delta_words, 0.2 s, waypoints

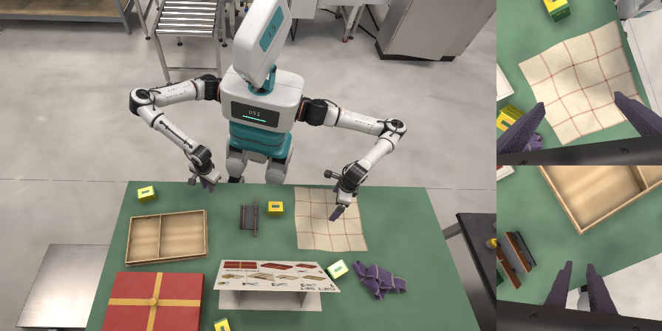R -157 1054 546, 0 100 0, -83 0 55, 26. L 393 1044 468, 0 100 -1, 29 1 96, 128. Base. Camera 2017, 2 84 53, 100 -2 0

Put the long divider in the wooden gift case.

R right 0 tipaway 0 close 1 L right 0 tipaway 0 B500500568
